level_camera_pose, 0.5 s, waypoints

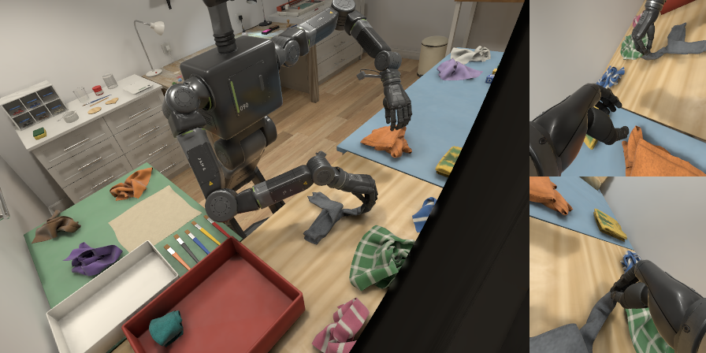R 205 752 714, 21 98 0, 97 -21 8, 0, tips 16 44 124, 21 52 126, 4 50 126, -13 47 122, -27 48 110. L 361 651 981, 1 100 -7, -6 7 100, 40, tips 15 -19 124, 21 -74 126, 4 -74 125, -13 -75 122, -27 -76 109. Base. Camera 1619, -11 64 76, 99 17 0
R551688428521598500597479508000t500500500i500500500m500500500r500500500l500500500 L590663495501600493494507600040t500500500i500500500m500500500r500500500l500500500 B500500500

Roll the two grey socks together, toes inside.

R548681428521598498598479498000t501514494i499488495m501494497 L590663495500600493495507600040
